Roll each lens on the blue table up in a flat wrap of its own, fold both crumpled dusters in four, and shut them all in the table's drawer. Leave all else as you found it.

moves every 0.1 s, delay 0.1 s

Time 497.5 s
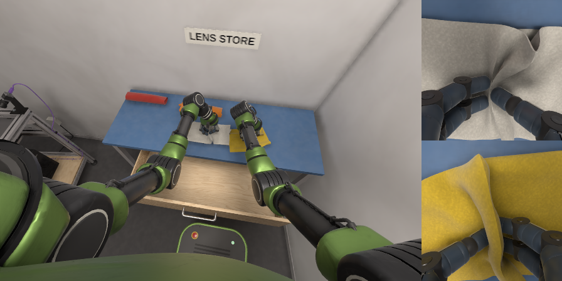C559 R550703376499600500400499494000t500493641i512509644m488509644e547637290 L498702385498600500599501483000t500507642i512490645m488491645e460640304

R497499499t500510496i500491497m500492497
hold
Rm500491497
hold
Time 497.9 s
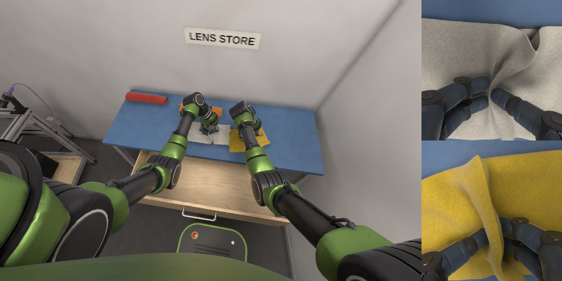C559 R549703376499600500400499494000t500493642i512509644m488509644e546637290 L498702385498600500599501483000t500507642i512490645m488491645e460640304

Rt500511495i500491496
hold
Ri500490496
hold
hold
Rm500490496
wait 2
R500498498 L501498498
R499496498 L502496498
R498494498 L502493498500500499500
R497491499 L503491499
R496489499 L503489499
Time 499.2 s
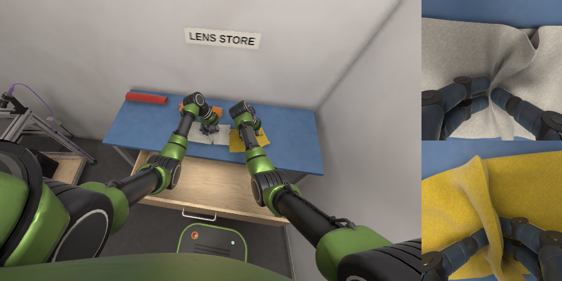C559 R549702376499600500400499494000t500492642i512509644m488509645e546637289 L498702385499600500599501483000t500507642i512490645m488491645e460640304

R496488499 L504489498500499499500
R496489499500500501500 L504488498
R496489499 L504489498
R496489499500500502500 L504489498500499500500
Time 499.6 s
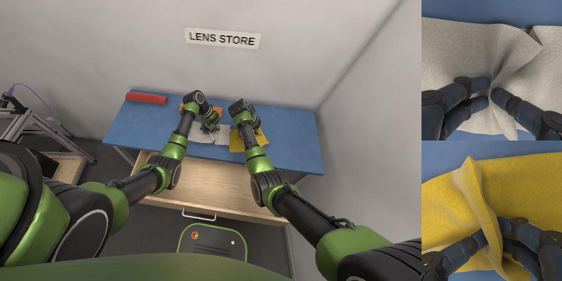C559 R547699376499600500400499494000t500492642i512508644m488509645e546638289 L499698385500600500599500484000t500507642i512490645m488491645e460640304

R496489499501500502500 L505489498500498500500
R496489499501500503500 L505488498
R496490498 L505489497500498500500
R497491498500500502500 L504491498
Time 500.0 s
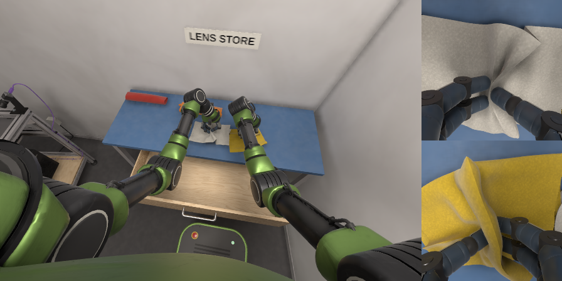C559 R546696376497600501400497494000t500492642i512508644m488509645e546638289 L501695385500600500599500486000t500507642i512490645m488491645e461640303

R498493499 L503493498
R499496499500500501500
hold
R500499499 L500498499
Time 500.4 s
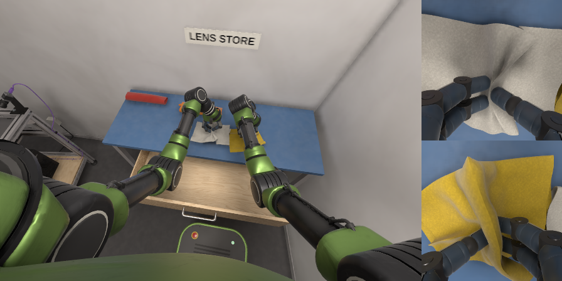C559 R545694376495600501400495494000t500493642i512508644m488509645e546638289 L502693384500600500599500487000t500507642i512490645m488491645e461640303

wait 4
L500500499
R500500499e500494502 Le500495501
Re500490502 Le500490501
Re500485502 Le500485501
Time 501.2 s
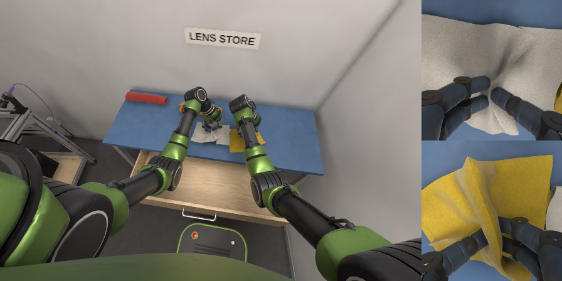C559 R545694376495600501400495494000t500493642i512508644m488509645e546638289 L502693384500600500599500487000t500507642i512490645m488491645e461640303

Re500481503 Le500482501
Re500477503 L500500499e500478502
Re500473504 L500500499e501475502
Re499470505 Le501471503
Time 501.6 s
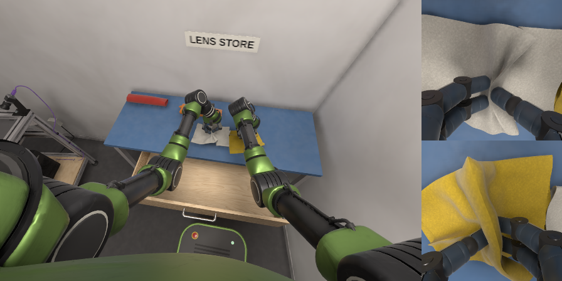C559 R545698376495600501400495494000t500493642i512508644m488509645e546638289 L502698384500600500599500487000t500507642i512490645m488491645e461640303

Re499468505 Le501469504
Re499466506 Le501468505
Re499465507 Le502467505
Re499464509 Le502466506
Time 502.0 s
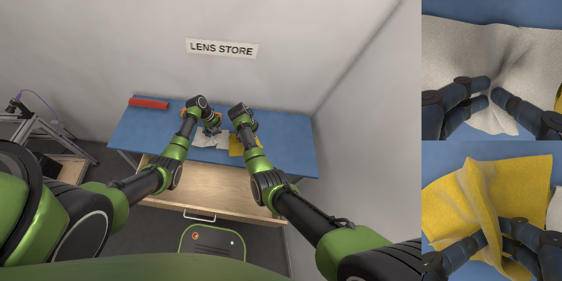C559 R545707376495600501400495494000t500493642i512508644m488509645e546637290 L502706384500600500599500487000t500507642i512490645m488491645e461640304

Re498463510 Le502465508
Re498462512 Le502465509
Re498464513 L500498499e502467509
Re498467512 Le502470509
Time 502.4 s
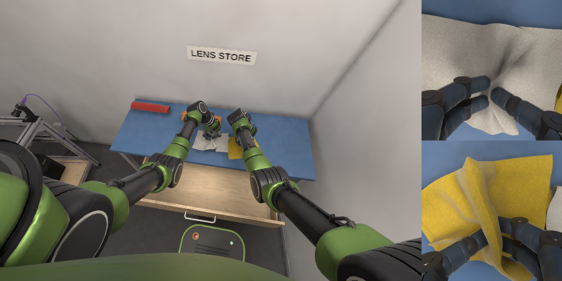C559 R545716376495600501400495494000t500493642i512508644m488509645e545635292 L502715384500600500599500487000t500507642i512490645m488491645e462639305

R500498498e498471512 Le502474509
Re498476511 Le502479508
hold
hold
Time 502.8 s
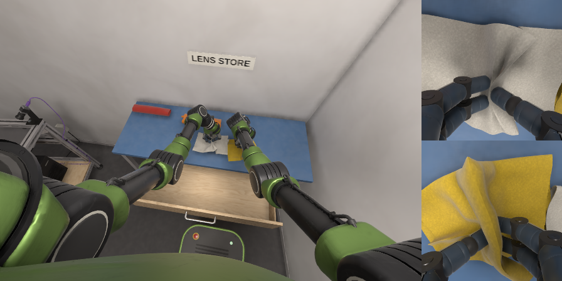C559 R545722376495600501400495494000t500493642i512508644m488509645e545633295 L502722384500600500599500487000t500507642i512490645m488491645e462637307

hold
hold
hold
R500496498500500501500 L502496498500499499500
R499494498500500503500 L503494497500498498500
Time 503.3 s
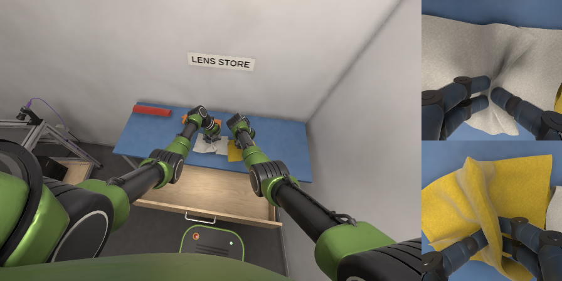C559 R545723376495600501400495494000t500493642i512508644m488509645e545632295 L502723384500600500599500487000t500507642i512490645m488491645e462637308

R499491498500500505500 L506490496500497497500
R498489498500501506500 L507487495500497496500
R498487498499501507500 L509485496500496495500
R497485498499501508500 L509485495500496495500
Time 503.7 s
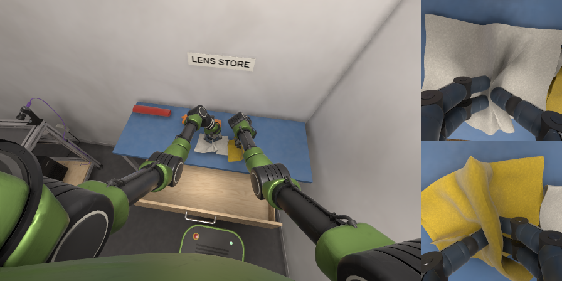C559 R544721375490600501401490495000t500493642i512508644m488509645e546634294 L503720383503600500599497489000t500507642i512490645m488491645e462638306

R496485499499500508500 L509485496500495495500
R496486499499500508500 L509484496500496495500
R496486498499500508500 L509485496500496495500
R495486498500500508500 L509484496500496494500
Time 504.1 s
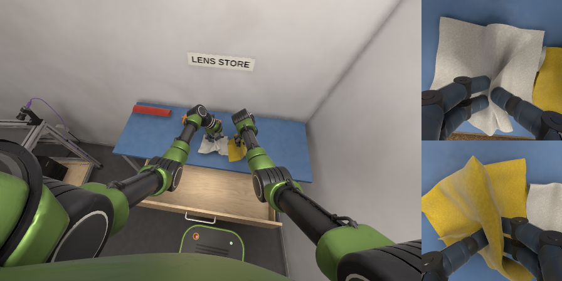C559 R543717375482598499402482495000t500493642i512508644m488509645e547636292 L506716382508600500599492494000t500507642i512490645m488491645e461641303

R494486498500500508500 L509484496500496494500
R493486498500500507500 L508484496500497494500
R493487498499500507500 L508484496500497494500
R493487499499500507500 L508484497500498494500
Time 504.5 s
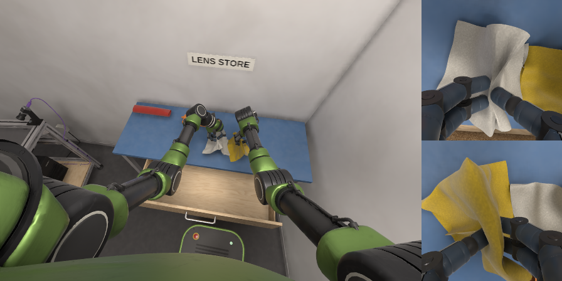C559 R541713375474597499403474495000t500493642i512508644m488509645e549637290 L509711382514599500599486498000t500507642i512490645m488491645e460642300

R494486499499500508500 L507484497499497495500
R494485499500500508500 L507484497500497495500
R495485499500500507500 L506483496500497495500
R495484498500500505500 L505483496500498495500
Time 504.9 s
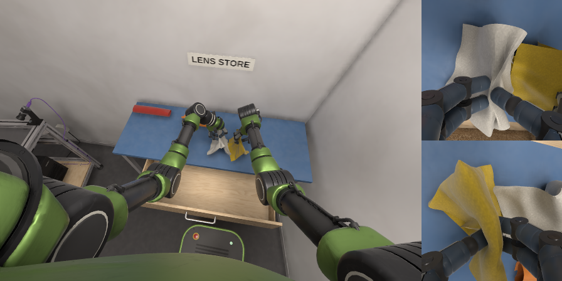C559 R539709375467594499406467496000t500493642i512508644m488509645e550637290 L511706381520598500598480501000t500507642i512490645m488491645e460643298

R496483498500500504500 L504482496500498496500
R497483498500500504500t500511495 L503483496500498496500
R498486499 L502485497500498497500
R499489499 L502489497
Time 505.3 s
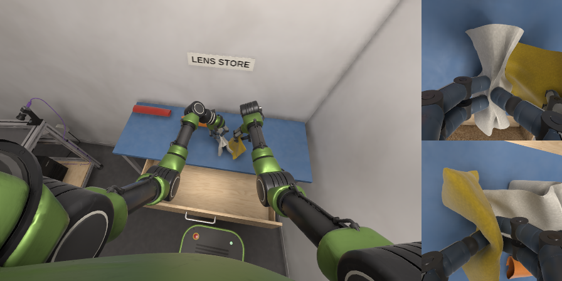C559 R537704375462593499407462496000t500493642i512508644m488509645e551638289 L513701380524597501597476503000t500507642i512490645m488491645e459645296

R499493499 L501493498500499498500
R500496499500500501500 L501496499500499499500
hold
hold
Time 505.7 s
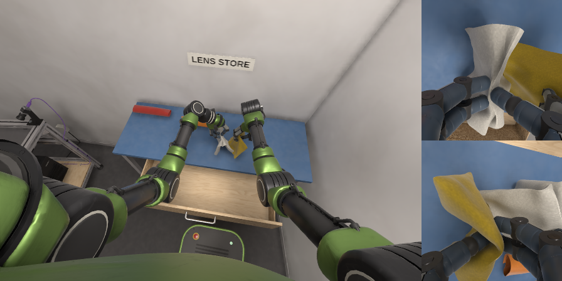C559 R537702375461592499408461496000t500493642i512509644m488509645e551638289 L513699380526597501596474505000t500507642i512490645m488491645e458645295

hold
hold
hold
hold
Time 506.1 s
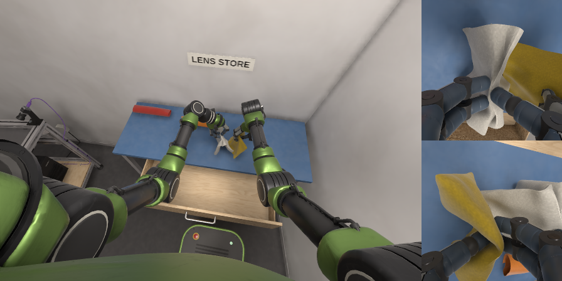C559 R537702375461592499408461496000t500493642i512509644m488509645e551638289 L513699380526597501596474505000t500507642i512490645m488491645e459645295

hold
hold
hold
hold
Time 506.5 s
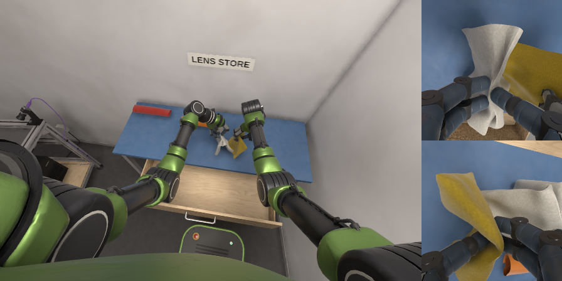C559 R537702375461592499408461496000t500493642i512509644m488509645e551638289 L513699380526597501596474505000t500507642i512490645m488491645e459645295

hold
hold
hold
hold
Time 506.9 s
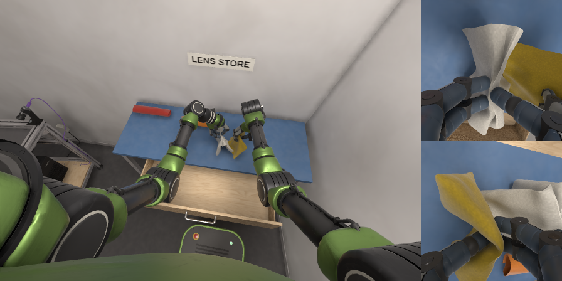C559 R537702375461592499408461496000t500493642i512509644m488509645e551638289 L513699380526597501596474505000t500507642i512490645m488491645e459645295

hold
hold
hold
hold
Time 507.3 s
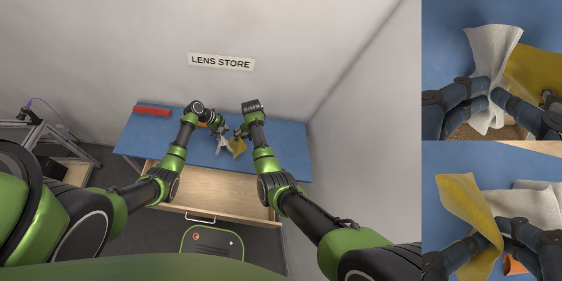C559 R537702375461592499408461496000t500493642i512509644m488509645e551638289 L513699380526597501596474505000t500507642i512490645m488491645e459645295

R500498498 L500499498
R500497496 L500497496
R500495492 L500495492
R501493487 L501493487
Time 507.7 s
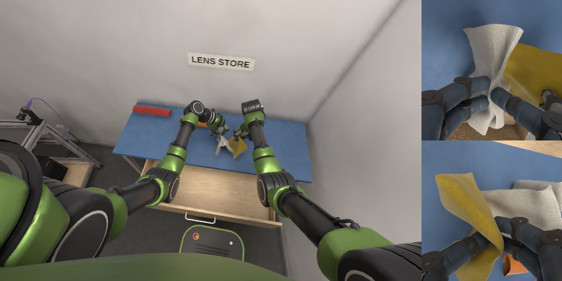C559 R537701375461592499408461496000t500493642i512509644m488509645e551638289 L513699380526597501596474505000t500507642i512490645m488491645e458645295

R502492483 L502492483
R502492480 L502492480
R503494478 L503494478
R503496477 L503496477
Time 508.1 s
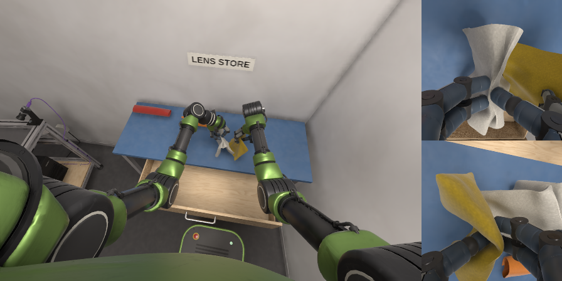C559 R537699370461592499408461496000t500493642i512509644m488509645e551641284 L514696375526597502596474505000t500507642i512490645m488491645e458647291

R503498477 L504498477
R503499477 L503499477
R503499477 L503499477
R504499477 L503499477
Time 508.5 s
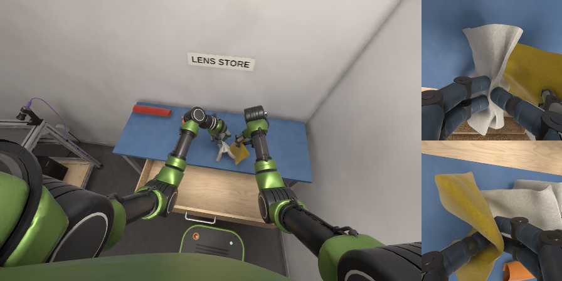C559 R538699364461592499408461496000t500493642i512509644m488509645e552645278 L515696368526597501596474505000t500507642i512490645m488491645e457650285

R504499477 L504499477
R504499477 L504499476
R504499477 L504499477
R504499477 L504499477
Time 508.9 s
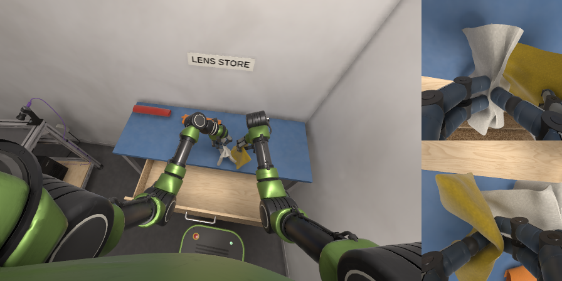C559 R540699357461592499408461496000t500493642i512509644m488509645e553648272 L516696362526597501596474505000t500507642i512490645m488491645e456651279

R504500476 L504499477
R504499477 L504500477
R503499477 L504499477
R503499477 L504499477
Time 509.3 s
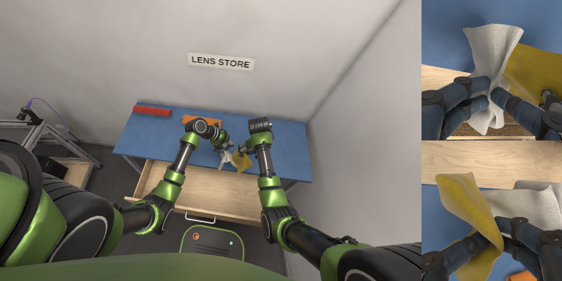C559 R541699350461592499408461496000t500493642i512509644m488509645e554650265 L517696355526597501596474505000t500507642i512490645m488491645e454653273

R503500477 L504499477
R503500476 L503500477
R503500477 L503500477
R503499477 L503500477
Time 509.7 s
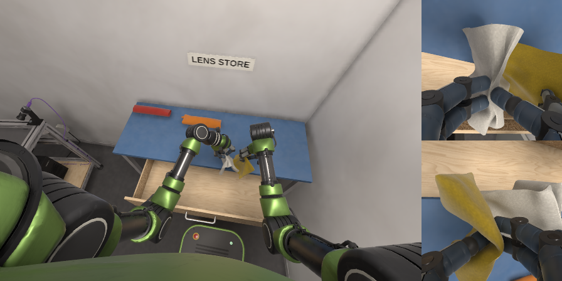C559 R542699343461592499408461496000t500493642i512509644m488509645e554652259 L518696348526597501596474505000t500507642i512490645m488491645e453654268

R503499477 L503499477
R503500477 L503500476
R502500476 L502500476
R502500477 L502500476
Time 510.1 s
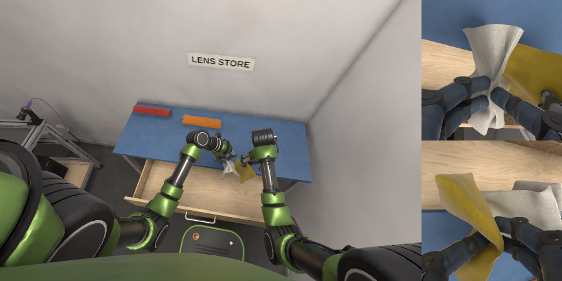C559 R543699337461592499408461496000t500493642i512509644m488509645e555654252 L519696342526597501596474505000t500507642i512490645m488491645e451655263

R502500476 L503500477
R502500477 L503500477
R502501477 L503500477
R502501477 L502501476
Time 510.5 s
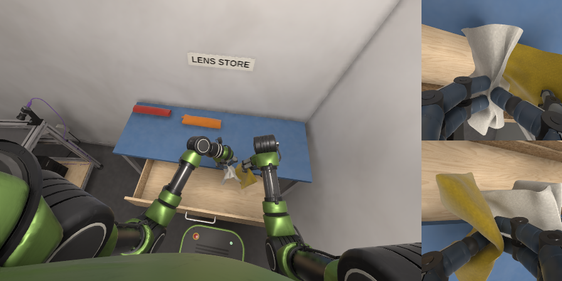C559 R543699330461592499408461496000t500493642i512509644m488509645e555655245 L520696335526597501596474505000t500507642i512490645m488491645e449655258

R502501477 L502501477
R502501476 L502501477
R502501477 L502501477
R502502477 L502502477
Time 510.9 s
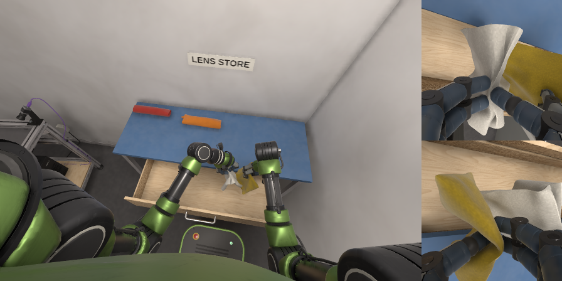C559 R544700323461592499408461496000t500493642i512509644m488509645e556655239 L521697328526597501596474505000t500507642i512490645m488491645e446655253

R502503478 L502503477
R502506479 L501506479
R501509482 L500509482i500510496
R500513487 L500514487
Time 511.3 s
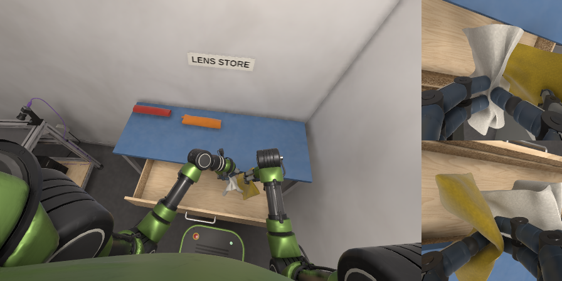C559 R545701317461592499408461496000t500493642i512509644m488509645e556655232 L521698321526597501596474505000t500507642i512490645m488491645e443655248

R500517491 L500517492
R499520495 L500520495
R500521497 L500521497
R499518498 L499518498
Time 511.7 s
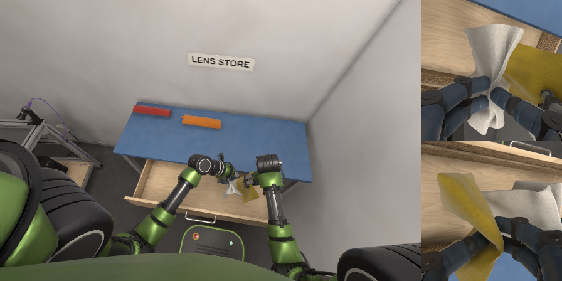C559 R545707314461592498408461496000t500493642i512509644m488509645e557655228 L522704319526597501596474505000t500507642i512490645m488491645e441655246

R500514498 L499513499
L499508499
hold
R500501499 L500501499
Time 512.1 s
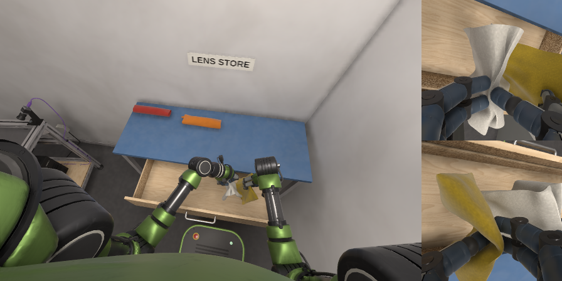C559 R545710314461592498408461496000t500493642i512509644m488509645e557655228 L521708319526597501596474505000t500507642i512491645m488491645e441655246

hold
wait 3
R499503499 L500503498
R499510499e500509500 L500510498e500508500
R499519499e500518500 L500519499e500518500
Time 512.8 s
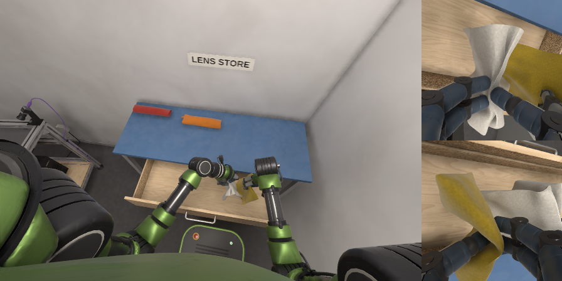C559 R545711314461592499408461496000t500493642i512509644m488509645e557655228 L522708319526597501596474505000t500507642i512491645m488491645e441655246

R500528499e500526500 L499528499e500526500
R500533499e500529500 L499533500e500529500
R500534499e500529500 L499534499e500529500
R500532499e500529500 L500532499e500529500
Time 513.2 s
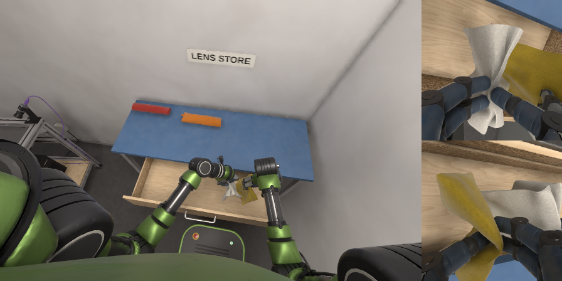C559 R545712314461592499408461496000t500493642i512509644m488509645e557655228 L521709319526597501596474505000t500507642i512491645m488491645e441655246

R500529499e500529500 L500529499e500529500
R500527499e500529500 L500528499e500529500
R500527499e500529500 L500528499e500529500
R500527499e500529500 L500527499e500529500
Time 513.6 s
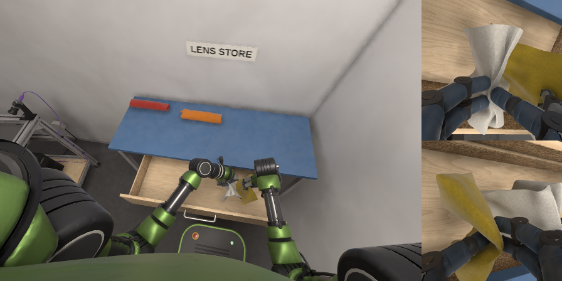C559 R545713314461592499408461496000t500493642i512509644m488509645e557655228 L522710319526597501596474505000t500507642i512491645m488491645e441655246

R500528499e500529500 L500528499e500529500
R500527499e500529500 L500526499e500529500
R499523499e500529500 L499522499e500529500
R499515499e500522500 L499515499e500522500
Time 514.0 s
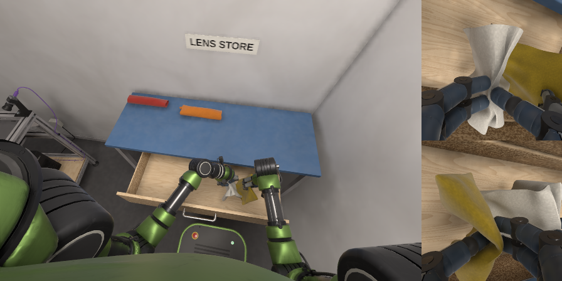C559 R545713314461592499408461496000t500493642i512509644m488509645e557655228 L522710319526597501596474505000t500507642i512491645m488491645e441655246

hold
hold
hold
L500500499
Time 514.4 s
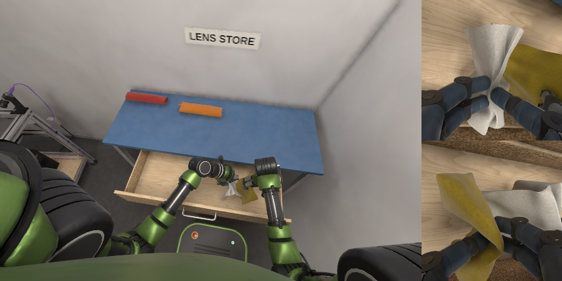C559 R545711314461592499408461496000t500493642i512509644m488509645e557655228 L521708319526597501596474505000t500507642i512491645m488491645e441655246

hold
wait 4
R503499499 L502500499
R505500500 L505500500
R510500501 L510500501
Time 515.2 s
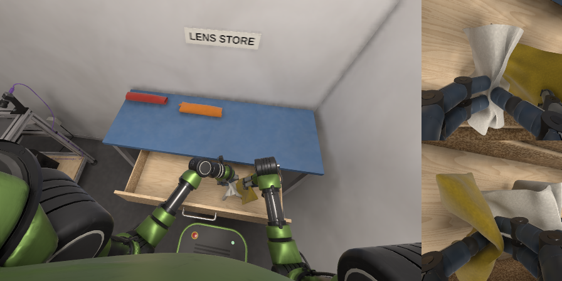C559 R545711314461592499408461496000t500493642i512509644m488509645e557655228 L522708319526597501596474505000t500507642i512491645m488491645e441655246

R513500501 L513499501
R515500501 L516499501
R516500501 L517499502
R517500501 L517500501
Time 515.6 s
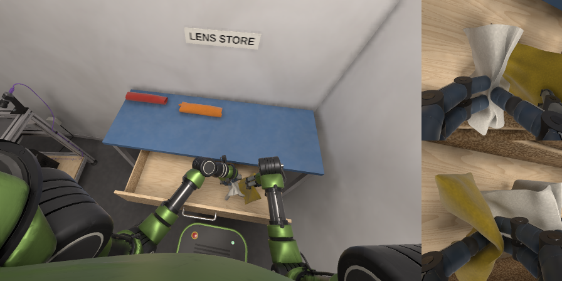C559 R549711314460592499408460496000t500493642i512509644m488509645e556655228 L526708319526597501596474505000t500507642i512491645m488491645e442655248

R517500502 L516501501
R517500502500500499500 L516501502
R516501502 L517501502
R516501502 L517501502
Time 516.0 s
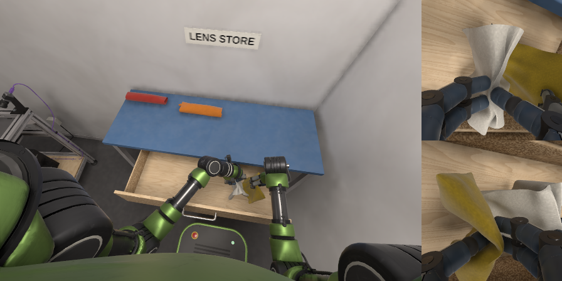C559 R554711315461592498408461496000t500493642i512509644m488509645e556655229 L531709320526597501596474505000t500507642i512491645m488491645e444655251

R516502502 L517501502
R517502502 L516502502
R517502502 L515503502
R516503502 L515503502
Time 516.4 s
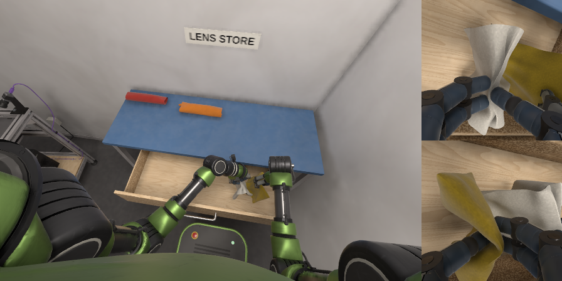C559 R559712316461592498408461496000t500493642i512509644m488509645e555655230 L536709321526597501596474505000t500507642i512491645m488491645e447655255

R515504502 L515504501
R514507501 L513507501
R512509501 L511509501
R508511500 L506512501501501499500
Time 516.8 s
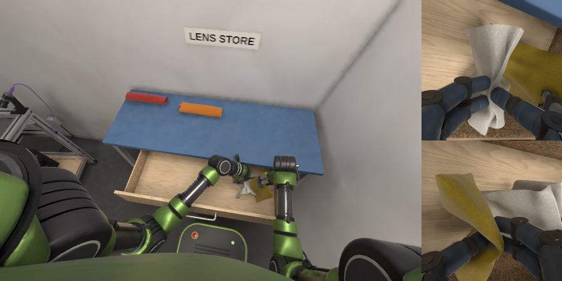C559 R564714317461592498408461496000t500493642i512509644m488509645e555655232 L541711322526597501596474505000t500507642i512491645m488491645e449655257

R502513500 L501514500501501498500
R498513499 L496515500501500497500
R495511499 L493515499500500497500
R493508499 L490514499500500496500
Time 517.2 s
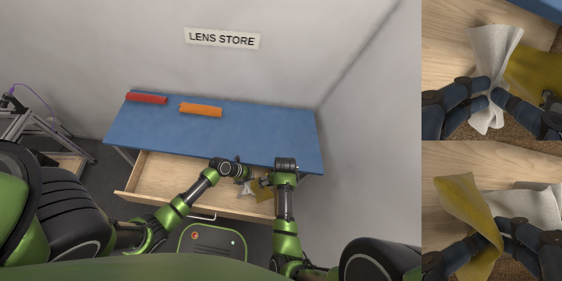C559 R565718317461592498408461496000t500493642i512509644m488509645e555655232 L541715322528596502596472504000t500507642i512491645m488491645e450655258

R491505499 L489513498500500496500
R490503499 L487512498500500495500i500510496
R489502499 L487511499501500495500
R489501499 L486510499501500496500
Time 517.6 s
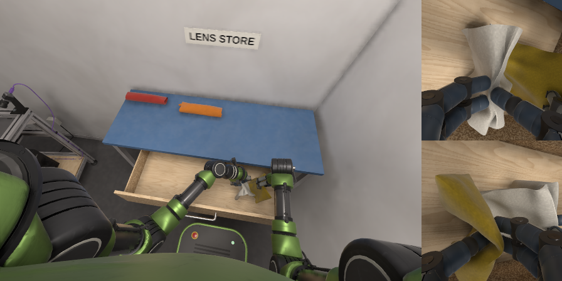C559 R562720317461592498408461496000t500493642i512509644m488509645e555655232 L538720322533595502594467504000t500507642i512491645m488491645e448655256

R489501499 L486509499501500496500
R492500499 L489506499
R495500499
hold
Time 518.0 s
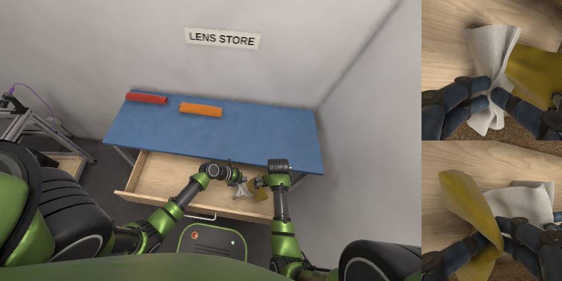C559 R560720317461592498408461496000t500493642i512509644m488509645e555655231 L535722322536593502593464504000t500507642i512491645m488491645e446655254

L499500499
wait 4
L499500499
hold
hold
hold
R496500499 L495503499500500499500
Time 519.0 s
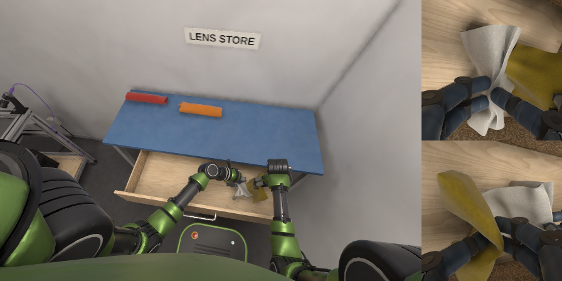C559 R559720317461592498408461496000t500493642i512509644m488509645e555655231 L534723322536593502593464504000t500507642i512491645m488491645e446655254

R492500499 L491505499500500497500
R488500498 L487508498500500496500
R487500498 L485509498500500496500
R487500498 L485510498500500496500m500510496
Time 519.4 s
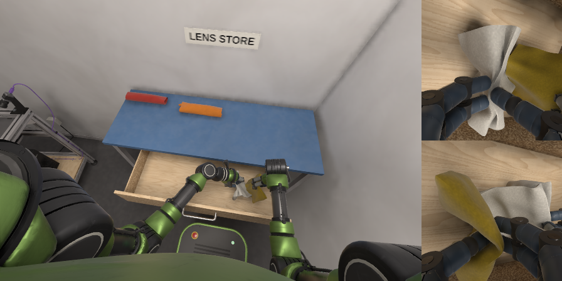C559 R557720317461592498408461496000t500493642i512509644m488509645e555655231 L532724321538592502592462504000t500507642i512491645m488491645e445655253

R487500499 L486510499500500496500
R487500499 L486510499500500496500
R486500499 L486510499500500497500i500510496m500510496
R486499499 L485510498500500497500
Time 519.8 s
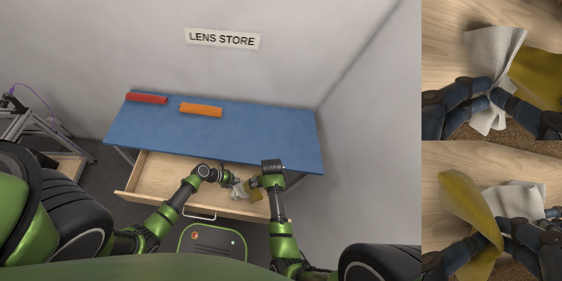C559 R553721316461592498408461496000t500493642i512509644m488509645e556655231 L527727321542591502591458504000t500506641i512491644m488492645e445655251

R486499499500500499500 L485510499500500497500
R486499498 L485510499500500496500
R486500498 L486510499501500496500
R485500498 L486509499501500496500
